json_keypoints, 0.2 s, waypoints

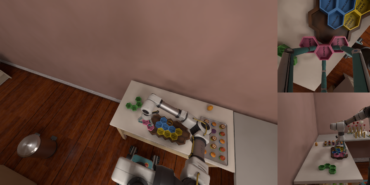R 387 80 72, 0 0 -100, -100 -4 0, 57, tips 0 -35 198, 31 20 199, -28 17 199. Base. Camera 62 20 1088, 48 18 -86, 35 -94 0
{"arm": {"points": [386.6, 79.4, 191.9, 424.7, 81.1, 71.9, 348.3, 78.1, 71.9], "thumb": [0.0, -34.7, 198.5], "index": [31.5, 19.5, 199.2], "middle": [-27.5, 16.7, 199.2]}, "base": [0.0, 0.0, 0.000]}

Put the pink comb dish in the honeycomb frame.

{"arm": {"points": [406.9, 32.3, 190.6, 434.6, 17.2, 70.7, 379.3, 45.7, 70.5], "thumb": [0.0, -8.4, 191.6], "index": [-2.8, -1.6, 187.4], "middle": [6.6, -4.1, 186.5]}, "base": [-0.2, -0.1, -0.001]}
